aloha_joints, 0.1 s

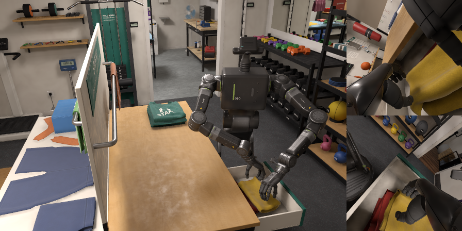R joints 69 15 -104 84 83 -42 -41, 385 49 752, 14 -12 -98, -27 95 -15, 53, tips 15 13 124, 21 81 125, 4 81 125, -12 80 122, -28 83 109. L joints 67 33 -101 76 63 -15 -14, 563 107 763, 35 4 -93, -40 91 -12, 53, tips 15 -13 124, 21 -81 125, 4 -81 125, -13 -80 121, -28 -83 109. Torso joints 326. Base. Camera 1765 -228 1837, -89 -12 -44, -12 99 -3
[1.170, 0.580, -1.769, 1.324, 1.107, -0.258, -0.242, 0.55, 0.015, -0.013, 0.124, 0.021, -0.081, 0.125, 0.004, -0.081, 0.125, -0.013, -0.080, 0.121, -0.028, -0.083, 0.109, 1.198, 0.262, -1.821, 1.462, 1.455, -0.741, -0.710, 0.55, 0.015, 0.013, 0.124, 0.021, 0.081, 0.125, 0.004, 0.081, 0.125, -0.012, 0.080, 0.122, -0.028, 0.083, 0.109, 0.326, 0.000, 0.000, 0.000]

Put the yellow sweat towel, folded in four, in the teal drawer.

[1.172, 0.582, -1.772, 1.326, 1.113, -0.258, -0.245, 0.55, 0.015, -0.013, 0.124, 0.021, -0.081, 0.125, 0.004, -0.081, 0.125, -0.012, -0.081, 0.121, -0.027, -0.083, 0.109, 1.197, 0.260, -1.821, 1.462, 1.454, -0.741, -0.708, 0.55, 0.015, 0.013, 0.124, 0.021, 0.081, 0.125, 0.004, 0.081, 0.125, -0.012, 0.081, 0.122, -0.028, 0.083, 0.109, 0.326, 0.000, 0.000, 0.000]
